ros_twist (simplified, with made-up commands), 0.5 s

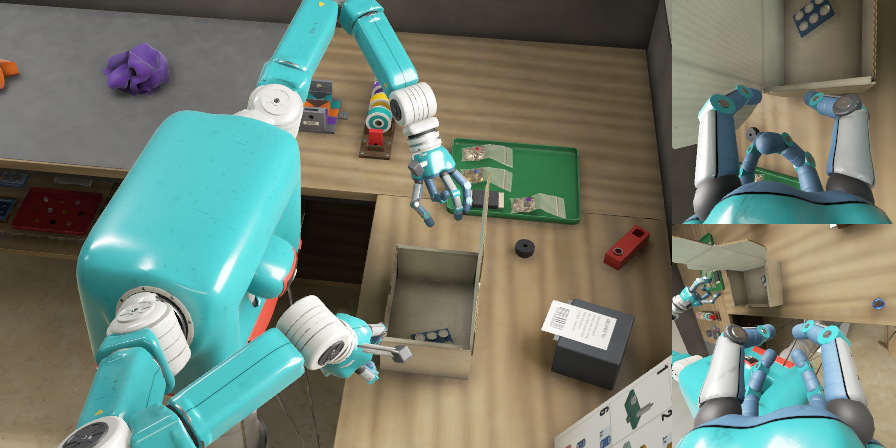R 336 -205 314, 13 57 -81, -67 -55 -49, 30, tips 0 -22 123, 22 0 123, 0 21 123, -22 0 123. L 371 298 133, 45 -47 -76, -72 -69 0, 60, tips 0 37 123, 40 0 123, 0 -37 123, 17 0 79. Base. Camera 570 -1098 1454, -21 69 -69, 96 27 -1

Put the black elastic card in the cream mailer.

right_twist: {linear: {x: 0.000, y: 0.000, z: 0.000}, angular: {x: 0.00, y: 0.00, z: 0.00}}
right_gripper: {position: 0.029}
right_thumb: {thumb_x: 0.000, thumb_y: 0.000, thumb_z: 0.000}
right_index: {index_x: 0.000, index_y: 0.000, index_z: 0.000}
right_middle: {middle_x: 0.000, middle_y: 0.000, middle_z: 0.000}
right_ring: {ring_x: 0.000, ring_y: 0.000, ring_z: 0.000}
left_twist: {linear: {x: 0.011, y: 0.194, z: -0.013}, angular: {x: 0.00, y: -0.01, z: 0.69}}
left_gripper: {position: 0.060}
left_thumb: {thumb_x: 0.000, thumb_y: 0.000, thumb_z: 0.000}
left_index: {index_x: 0.000, index_y: 0.000, index_z: 0.000}
left_middle: {middle_x: 0.000, middle_y: 0.000, middle_z: 0.000}
left_ring: {ring_x: 0.000, ring_y: 0.000, ring_z: 0.000}
cmd_vel: {linear: {x: 0.000, y: 0.000}, angular: {z: 0.000}}
